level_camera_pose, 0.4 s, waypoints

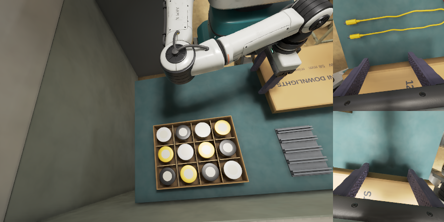R 273 531 323, -1 100 0, -8 0 100, 90. L 607 531 351, 1 100 0, 9 0 -100, 90. Base. Camera 1425, -13 92 37, 99 14 0
R568633331499600500492500600090 L652633338501600500509500400090 B500500500

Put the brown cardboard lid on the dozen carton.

R549629320500600500491500600090 L630629326500600500508500400090
